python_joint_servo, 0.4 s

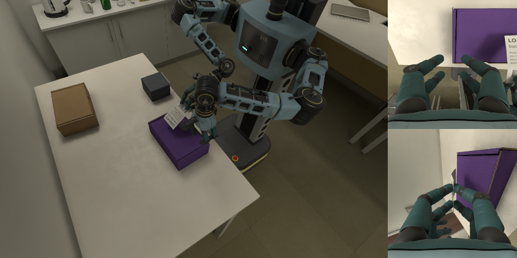R joints 107 7 -112 113 37 -88 -63, 516 38 971, 89 0 -45, -45 0 -89, 0, tips 19 -4 131, 19 6 131, -19 7 130, -19 -4 131. L joints 95 36 -84 77 92 -100 131, 556 204 979, -1 0 -100, 0 -100 0, 30, tips 18 23 131, 19 -23 131, -19 -23 131, -19 23 131. Torso joints 637. Base. Camera 851 539 1618, -36 -47 -80, -82 57 3
right.servo_j([1.866, 0.122, -1.961, 1.966, 0.648, -1.528, -1.107])
right.gripper.move(0.000)
right.move_thumb(0.019, -0.004, 0.131)
right.move_index(0.019, 0.006, 0.131)
right.move_middle(-0.019, 0.007, 0.130)
right.move_ring(-0.019, -0.004, 0.131)
left.servo_j([1.663, 0.631, -1.467, 1.335, 1.608, -1.744, 2.283])
left.gripper.move(0.030)
left.move_thumb(0.018, 0.023, 0.131)
left.move_index(0.019, -0.023, 0.131)
left.move_middle(-0.019, -0.023, 0.131)
left.move_ring(-0.019, 0.023, 0.131)
torso.move(0.637)
base.move(0.000, 0.000, 0.000)

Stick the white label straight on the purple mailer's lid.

right.servo_j([1.870, 0.130, -1.960, 1.981, 0.649, -1.534, -1.104])
right.move_thumb(0.019, 0.010, 0.123)
right.move_index(0.019, -0.018, 0.116)
right.move_middle(-0.019, -0.014, 0.118)
right.move_ring(-0.019, 0.017, 0.118)
left.servo_j([1.667, 0.633, -1.465, 1.351, 1.609, -1.748, 2.297])
base.move(0.048, 0.042, 0.019)
